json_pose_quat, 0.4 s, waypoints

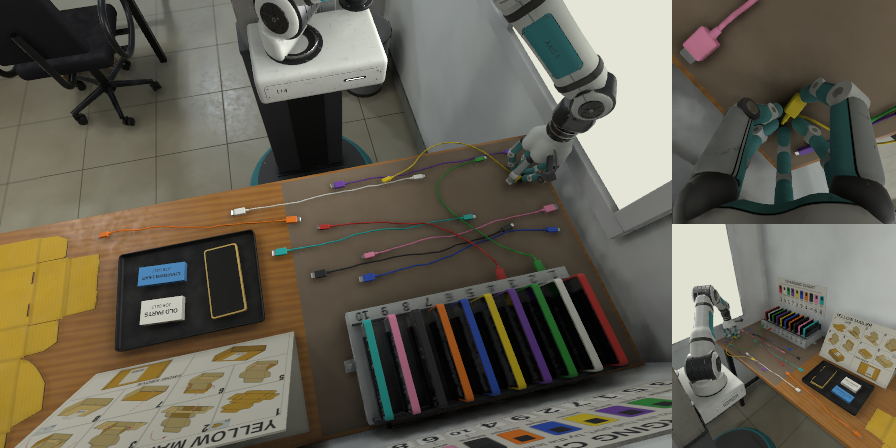R 450 513 836, 3 -6 -100, -99 -13 -3, 21, tips 0 -16 147, 40 -13 146, 11 15 147, -12 17 147, -14 -4 146. Base. Camera 808 -36 1599, -38 6 -92, 20 98 -2
{"arm": {"position": [0.450, 0.513, 0.836], "rotation": [0.010, 0.752, -0.659, 0.032], "gripper": 0.021, "thumb": [0.000, -0.016, 0.147], "index": [0.040, -0.013, 0.146], "middle": [0.011, 0.015, 0.147], "ring": [-0.012, 0.017, 0.147], "little": [-0.014, -0.004, 0.146]}, "base": [0.000, 0.000, 0.000]}

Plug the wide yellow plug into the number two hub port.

{"arm": {"position": [0.448, 0.513, 0.830], "rotation": [0.009, 0.753, -0.658, 0.023], "gripper": 0.000, "thumb": [0.000, -0.009, 0.147], "index": [0.043, -0.014, 0.147], "middle": [0.006, 0.008, 0.147], "ring": [-0.007, 0.010, 0.146], "little": [-0.007, -0.003, 0.147]}}
